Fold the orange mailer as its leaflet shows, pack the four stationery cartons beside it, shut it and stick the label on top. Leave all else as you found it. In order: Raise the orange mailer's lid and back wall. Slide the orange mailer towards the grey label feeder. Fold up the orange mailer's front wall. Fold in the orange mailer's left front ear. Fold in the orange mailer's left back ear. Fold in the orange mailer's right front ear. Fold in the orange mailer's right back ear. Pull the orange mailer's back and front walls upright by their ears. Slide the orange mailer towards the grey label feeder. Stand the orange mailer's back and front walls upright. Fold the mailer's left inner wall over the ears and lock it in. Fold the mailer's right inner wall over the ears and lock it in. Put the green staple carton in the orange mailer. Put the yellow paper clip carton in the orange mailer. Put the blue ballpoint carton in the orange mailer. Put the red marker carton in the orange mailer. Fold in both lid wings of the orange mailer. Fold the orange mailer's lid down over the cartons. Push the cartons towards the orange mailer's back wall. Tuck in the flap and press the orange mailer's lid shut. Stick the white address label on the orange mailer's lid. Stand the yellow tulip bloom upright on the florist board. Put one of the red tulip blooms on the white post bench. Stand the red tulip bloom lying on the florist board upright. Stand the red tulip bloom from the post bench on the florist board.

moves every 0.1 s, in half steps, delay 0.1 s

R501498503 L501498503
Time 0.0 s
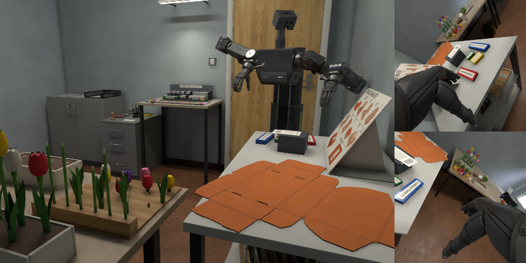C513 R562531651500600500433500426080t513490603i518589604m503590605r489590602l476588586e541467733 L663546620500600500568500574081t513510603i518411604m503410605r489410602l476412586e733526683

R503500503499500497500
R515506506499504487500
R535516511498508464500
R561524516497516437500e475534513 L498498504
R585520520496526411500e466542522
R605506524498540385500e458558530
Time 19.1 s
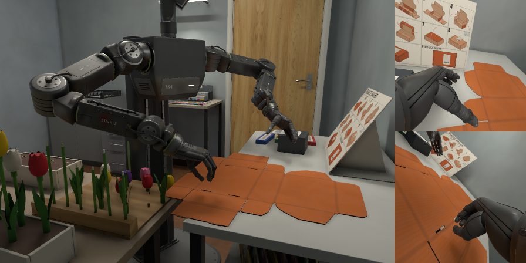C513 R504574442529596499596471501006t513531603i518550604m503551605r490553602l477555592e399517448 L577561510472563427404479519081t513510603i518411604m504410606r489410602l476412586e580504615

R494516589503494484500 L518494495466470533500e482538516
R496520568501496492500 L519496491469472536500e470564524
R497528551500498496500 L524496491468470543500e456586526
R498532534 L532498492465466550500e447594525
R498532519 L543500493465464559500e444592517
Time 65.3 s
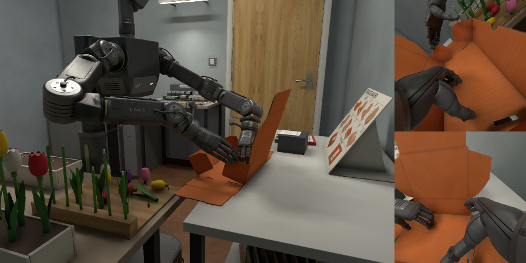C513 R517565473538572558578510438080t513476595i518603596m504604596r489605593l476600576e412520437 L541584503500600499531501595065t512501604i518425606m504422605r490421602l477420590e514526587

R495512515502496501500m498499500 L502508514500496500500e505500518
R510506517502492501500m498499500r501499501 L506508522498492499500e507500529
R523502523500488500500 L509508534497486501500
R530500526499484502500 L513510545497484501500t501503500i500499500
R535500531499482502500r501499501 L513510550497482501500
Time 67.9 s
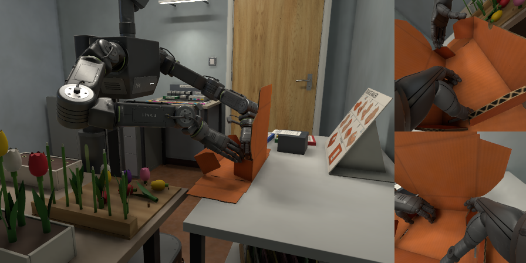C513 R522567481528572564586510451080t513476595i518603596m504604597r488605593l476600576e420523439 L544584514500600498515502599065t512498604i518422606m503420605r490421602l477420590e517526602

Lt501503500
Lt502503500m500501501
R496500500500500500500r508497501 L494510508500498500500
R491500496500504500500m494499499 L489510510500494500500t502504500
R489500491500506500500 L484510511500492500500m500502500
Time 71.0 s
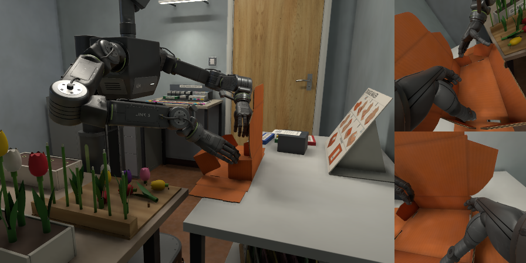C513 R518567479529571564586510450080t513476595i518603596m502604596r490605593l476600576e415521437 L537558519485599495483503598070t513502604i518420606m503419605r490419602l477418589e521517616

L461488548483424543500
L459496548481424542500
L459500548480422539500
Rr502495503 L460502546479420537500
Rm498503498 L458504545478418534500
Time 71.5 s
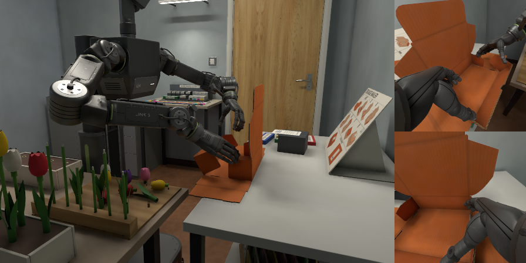C513 R518567479529571564586510450080t513476595i518603596m503604597r490604593l476600576e415521437 L528556529464588467430498572070t513502604i518420606m503419605r490419602l477418589e514522635

Rr502494503 L459506543479416532500
L461508540480416531500
L472516525485438520500
Rr501495502 L485528509
Rm498503498 L500532491
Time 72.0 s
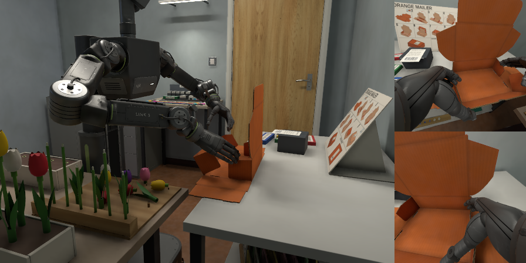C513 R518567479529572564586510450080t513476595i518603596m503604597r490604594l476600576e415521437 L520557537475573436403486521070t513502604i518420606m503419605r490419602l477418589e502533645

L511530481499498502500e503510479
L517522477
L521520477
L521522477m498502501
L523522477m498503501
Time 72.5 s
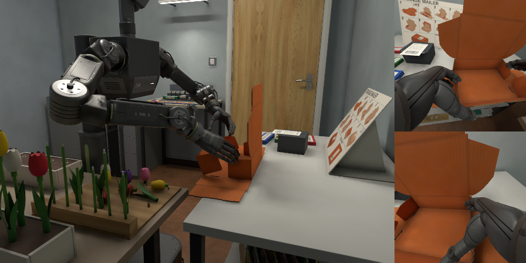C513 R518567479529572564586510450080t513476595i518603596m504603596r490603594l476600576e415521437 L522562533478571434402485517071t513502604i518420606m505417605r490419602l477418589e501536641

L524520480m499501500
Rm497504499r501497501 L523520482
R497504503500500496500 L516514488
R494508504496500489500 Li499499500m501500500
R492512503495500482500r501497502
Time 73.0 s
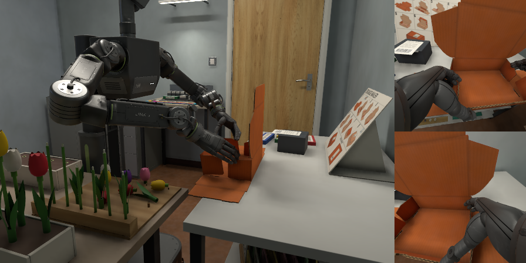C513 R518567479529571564586509450080t513476595i518603596m504604596r489603593l476600576e415521437 L527567529477571434403485517070t513502604i518420606m503420605r490419602l477418589e502538637

R494516504492500479500 Li499499499
R496518505491500476500r502498502
R497520503492500474500m497502499
R497516501493500482500t499500500i500497501m499499500r501496503l501497503 Li499498500
R497514501t497505503i500495502m499496501r500494504l501494505 Lm501500500
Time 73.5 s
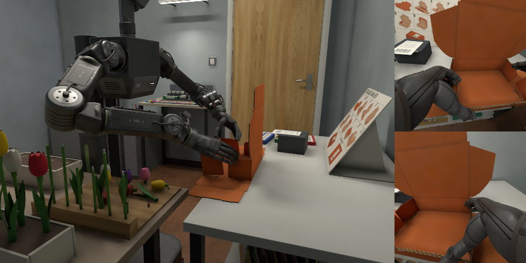C513 R517570479541569559586492450080t516473593i518603596m504605596r489604594l476600576e410526440 L528567528477572434403485517070t513502604i518420605m503419605r490419602l477418589e502538636

Rm499497501
Li500501500
hold
L500500500m499500500
hold
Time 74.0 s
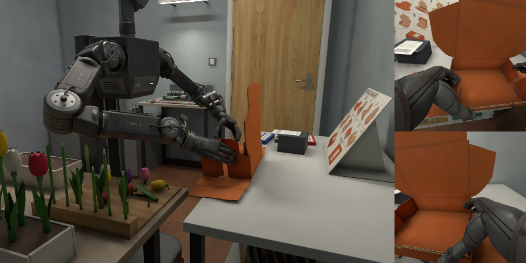C513 R517571479543569558586488451080t517476595i518598598m506602597r489601596l477594581e409528441 L528567528477572434403485517071t513502604i517419605m504419605r490419602l477418589e502538636

Rt495501500i500501500
Rt495498499i500502500
Rm497501500 L497492503
Rt495497498i500501499 L493486506501500498500
L492492503500500485500
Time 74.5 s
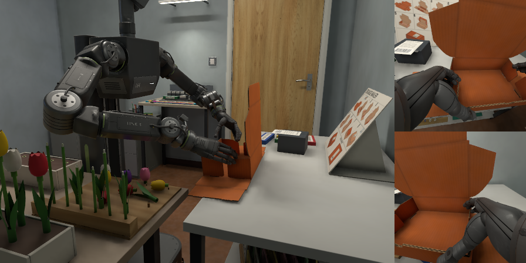C513 R517571479543569558586488451080t517476595i518600597m506602597r489601596l477594581e409528441 L528567529477572434403485517070t513502604i517419605m503419605r490419602l477418589e502538636

Rt496499499i500501499 L491506496500500465500
Rt496501501 L491520490500500445500
Rt496505503i500499501m498500500 L489526486500500435500e457548490
R504502502502500505500t496506503i500497501m498499500 L492522488501500444500
R504496500506500511500t495506503i500497502m497498501r501496502l500499501 L498512490499500462500m501500500
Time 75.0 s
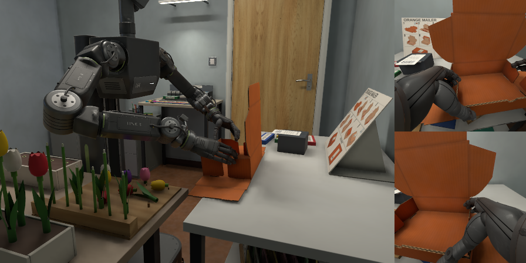C513 R517571479543569558586488451080t517473594i518601596m506602597r489601596l477594581e409528441 L527568528494575434402507517071t513502604i517419605m503419605r490419602l477418589e497544636

R506490496508502517500t496503501r501495503 L508504492499500482500
R506488496507502518500t497500500 L514498493
R501490498t498500501i500499501m498498502r501495502l500498502 L515494496
Rt499500500r501495502 L512494497
R497502501499500497500 L511496496
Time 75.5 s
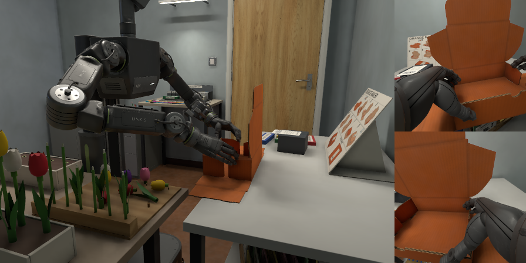C513 R518569479537571561586499449080t513478596i518598599m505600598r488598598l477593582e413524439 L529570525511574434406528517071t513502604i517419605m504419605r490419602l477418589e495547634

R497508503496500489500t500499499i500503498m498503498r501500500l499503497 L510496498
R497512503495500482500t500501500i500499500m498499500l500501499 L507496499
R497514503493500482500t499500501i500499501r501496502l500498501e485526515 Lt501499500
R497512503495500487500 Lt501498500
Rt497500500
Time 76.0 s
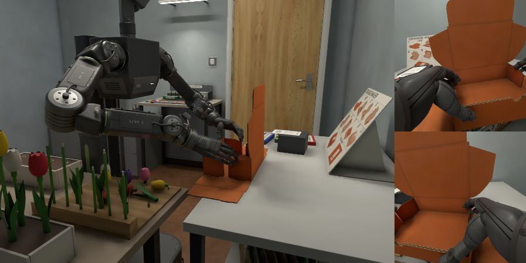C513 R518570478542569559586491450080t515478596i518598599m505600599r488598598l477591584e410526440 L531569525511574434406528517071t512503604i517419605m504419605r490419602l477418589e496546633

Rm498499501
R501506503501500498500
hold
hold
L501488503
L503476508502498501500
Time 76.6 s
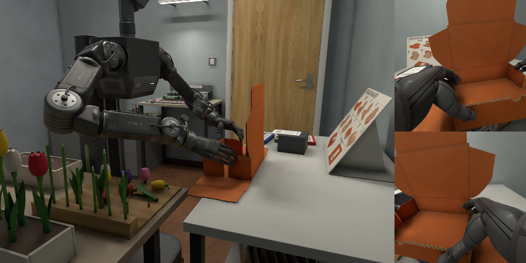C513 R518570478544569558586487450080t517477596i518597600m506600600r488597599l477588585e409527441 L531569525511574434406528517070t513502604i517419605m504419605r490419602l477418589e496546633

L507466523506496511500
L513466541509494528500t500499501e535456524
L523468567520490555500e550430535
L529476594527484577500t500501500e551414542
L528492620530474585500e534418552
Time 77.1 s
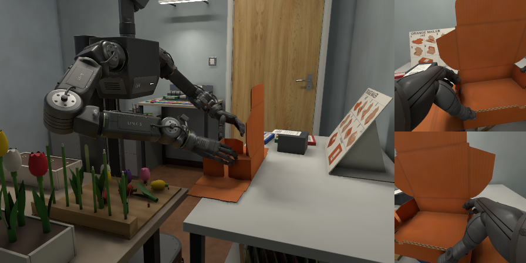C513 R518571478544568558585487450080t517477596i518597600m506600600r488597599l477588585e409528441 L533564531501579439402512514070t513501605i517419605m504419605r490419602l477418589e501539637

L523514637532468582500e519420561
L519536640529464568500e503432563
L514552631526464555500e495442557
L509560604520470539500e492460542
L504562574514478528500e491480526
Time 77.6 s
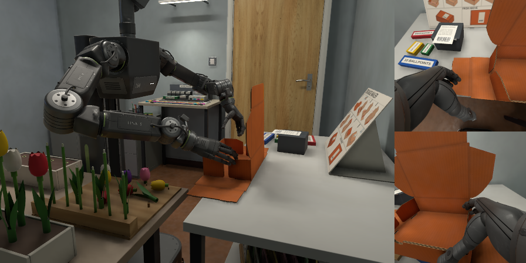C513 R518570478544569558585487450080t517477596i518597600m506600600r488597599l477589585e409527441 L537568559468581452410457488071t513502604i517419605m504419605r490419602l477418589e505523650

L500562544509488515500
L497560523
L492556508503498503500
L493546495
L493532486
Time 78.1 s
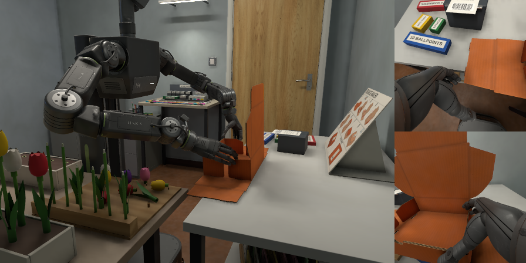C513 R518570479544569558585487450080t517477596i518597600m506600600r488597599l477589585e409527441 L537581569462580453418447476071t513503604i517419605m504419605r490419602l477418589e503522653

L492518479
L493504477
L492490479
L495472482
L494456484
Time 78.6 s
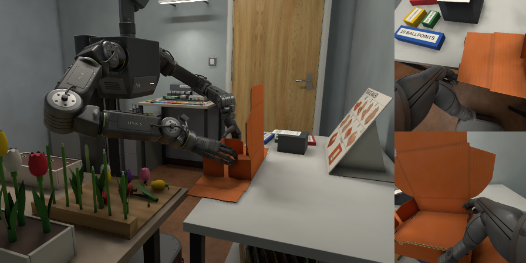C513 R518570478544569558586487450080t517477596i518597600m506600600r488597599l477589585e409527441 L536585566461580454419447476071t513503604i517419605m504419605r490419602l477418589e503526649

L493438482499502497500i501501501e519474495
L491426476500504496500i502503501e528458495
L486418468503510493500e536448487
L482416461505516489500i502505501e540444478
L478420455506524481500i502505501e543438473
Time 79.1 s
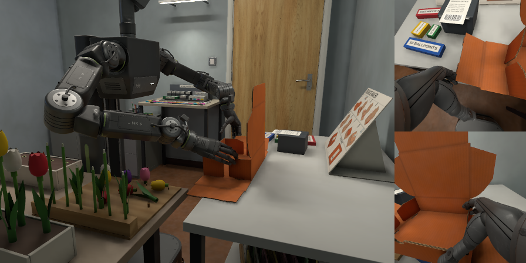C513 R518570479544569558586487450080t516477596i518597600m506600599r488597599l477590585e409527441 L534572562463581455417449477072t513503604i517417605m504419605r490419602l477418589e508519648

L475426452508534471500e544434465
L474436449511548459500e543430462
L472446449513558451500e538436458
L475460447513570447500
L477474448512578444500
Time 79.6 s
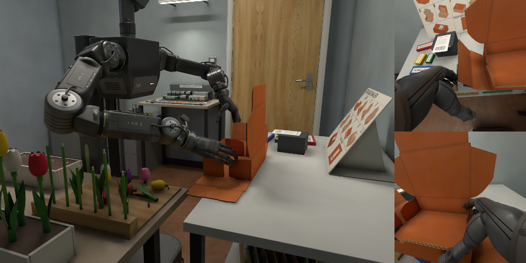C513 R518571479544569558586488450080t517477596i518597600m507600599r488595600l477590585e409527441 L530557552474592470404472499070t513502604i518421606m504419605r490419602l477418589e517505641

L482484446509586445500i501500500
L485490445507592449500i501499500e509488480
L492498444510596458500e511478481
L496504446513598466500i502499500e512470477
L504512447516598474500i502498500
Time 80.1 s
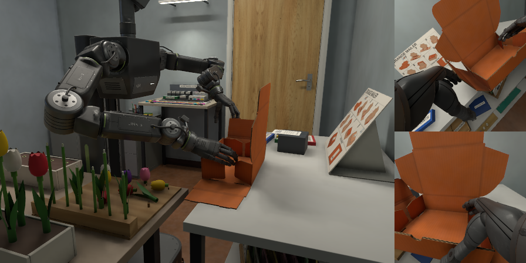C513 R518571478544569558586488450080t512478596i518597600m504599600r489594600l477590584e409528441 L527554540499599486420507559070t513503604i517421606m504419605r490419602l477418589e520501635

Rt500498499i500506496m500504497r500510493l499510491 L509516449514596478500i501498500
L515524456507592484500
Rt500499499i500504497m500502498r500507495l500506495 L519528462501586487500i500499500
Rt500499499i500502498m500502498r500503498l499505495 L519528471491572490500i499499500e512460462
Ri500501499m500501499l499503497 L517522481486552492500
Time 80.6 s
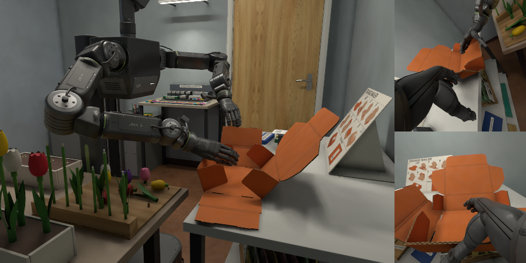C513 R518571479544568558586487450080t512476595i518602596m504602597r489603594l477597579e409528441 L529558530508599493481509598071t513503604i519419606m504419605r490419602l477418589e524493627

Li499500500
L504504500
hold
hold
hold
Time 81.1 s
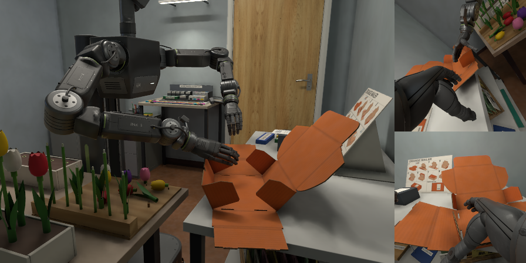C513 R518571479544568558586487450080t512475594i518603595m504603596r489604594l476599577e409528441 L532561527509598485504515599071t513503604i518419606m504419605r490419602l477418589e525489623

L503510499492514499500e500518500
L507520494481528498500e494568515
L515530491471538496500e480624531
L519536491465546495500e465664526
L519536495465548495500
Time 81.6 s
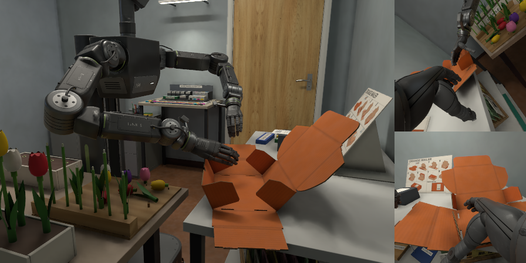C513 R518571478544568558586487450080t512475594i518603595m504603596r489604594l476599577e409528441 L533564525507597475517523596071t513503604i518419606m504419605r490419602l477418589e524499626

L512524499473534497500
hold
hold
hold
hold
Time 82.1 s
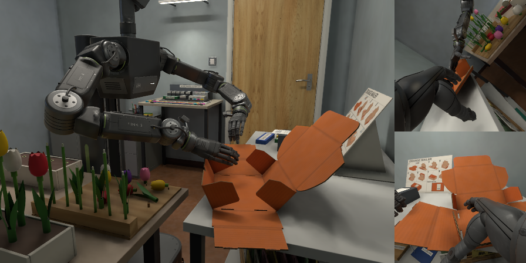C513 R518571479544568558586487450080t512475594i518603595m504603596r489604594l476599577e409528441 L536569524502591459538538585071t513503604i518419606m504419605r490419602l477418589e518519627

hold
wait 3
R498464499 L499478508
R502434495 L499460513
R506430485495494502500 L499452517
R512450477490486502500 L499458517
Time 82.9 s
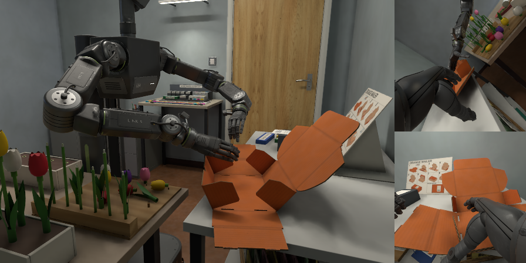C513 R518566478544568558585487450080t512475594i518603595m504603596r489604594l476599577e409525440 L536566525502591459538537585071t513503604i518419606m504419605r490419602l477418589e518517628

R520474465481470509500e538436473 L502468516502498501500
R526488455471456511500e556434477 L502476514502494501500
R531492444461444514500e566444483 L503484512504490502500
R536490437454434515500e579468495 L506486511507486503500
R538486438448424514500 L508486512511480505500
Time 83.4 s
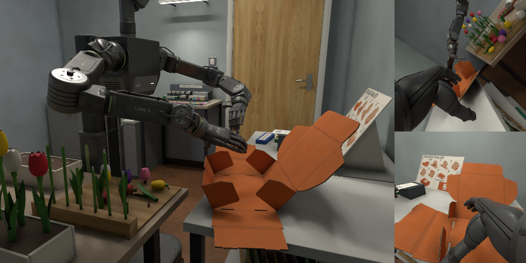C513 R522561470525580554596487473080t512475594i518603595m504603596r489604594l476599577e418512434 L536559528503592460535536586071t513503604i518419606m504419605r490419602l477418589e519513632

R537488440447418512500 L514486513516472507500
R536496439444418508500 L519486513520462509500e515428500
R529510439447428501500 L523486512526450511500
R524524441452438494500 L529488513531440514500
R514546447464452488500 L534488513538430519500
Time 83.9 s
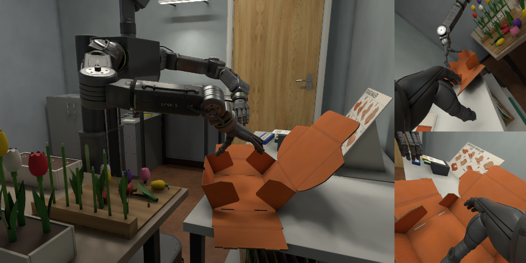C513 R530561454495597523594497534080t512475594i518603595m504603596r489604594l476599577e437511437 L540557531505596474511526596071t513503604i518419606m504419605r490419602l477418589e521500632

R509564460471464487500 L539488511539422520500
R502582475481476489500 L542490510540420518500
R499586487486486492500 L538492508537426516500
R498576495 L525496507526450511500
R498560499495496498500
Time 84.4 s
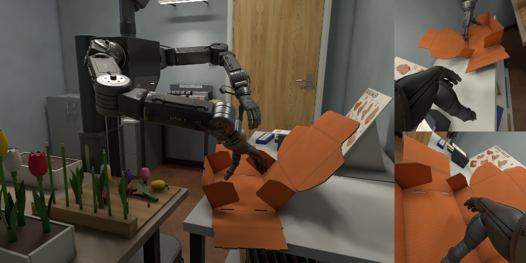C513 R532574445499600503582500557080t512475594i518603595m504603596r489604594l476599577e444517442 L547555534499600501462498592071t513503604i518419606m504419605r490419602l477418589e525483622

R498544504498498499500
R497532503
R498522504
R499514502e510500507
hold
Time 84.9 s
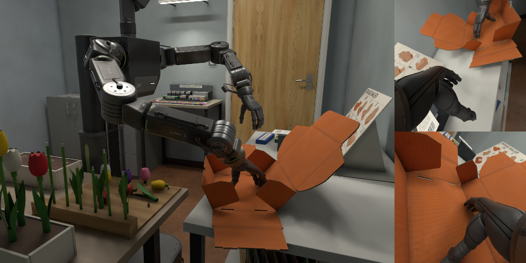C513 R532586445500600500580500559080t512475594i518603595m504603596r489604594l476599577e446522445 L550555534494599509448489584071t513503604i518419606m504419605r490419602l477418589e525482619

hold
hold
Rt501500501m499500502
hold
hold
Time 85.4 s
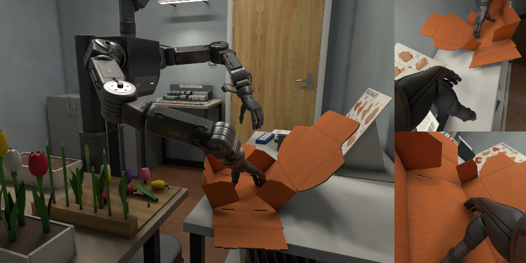C513 R532586445501600501581499559080t512475595i518603595m504604596r489604594l476599577e446521445 L550555534494599509448489585071t513503604i518419606m504419605r490419602l477418589e525482619

R498506505500502500500t501501500m499499502
R499508513501502498500t500501500
R501508533500506500500
R503508554499510502500t502502501m500499501
R505508579501514503500
R506508595502518501500m501498501
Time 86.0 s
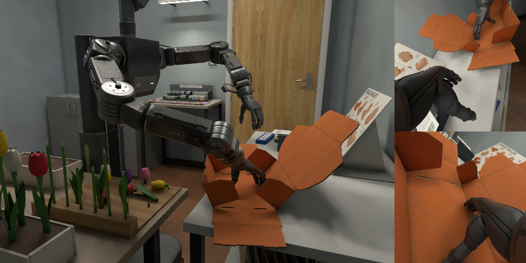C513 R533586447502600501582498557080t511475594i518603595m502605597r489604594l476599577e445521444 L550555534494599509448489585071t513503604i518419606m504419605r490419602l477418589e525482619

R507508604502520501500t504502501m502498501
R508508611499520502500t504503501
R507506612501520503500t505503502
R508506611501520503500m502498502
R508506606502520501500t504501501
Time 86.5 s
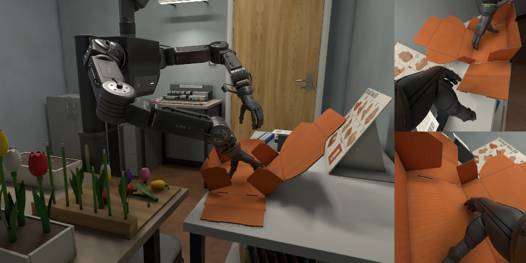C513 R535587470503600500590498544080t512475594i518603595m502604596r489604594l476599577e445521444 L550555534494599509448489585071t513503604i518419606m504419605r490419602l477418589e525482619

R508506602500520500500m502498502
R505506588500516500500e527522527
R504506570499512502500t503501500
R502506549501508503500t503500500
R500506535501506503500t502499500
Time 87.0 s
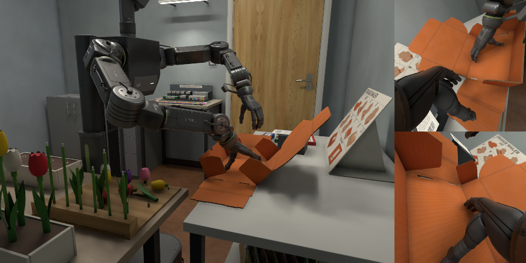C513 R538587489503600500595497532080t513474593i518603595m503604597r489604594l476599577e449525449 L550555534494599509448489585071t513503604i518419606m504419605r490419602l477418589e525482619

R497506521
Rt502498499
Rt502499499m502497501
hold
Rt501500500
L497498497498506499500
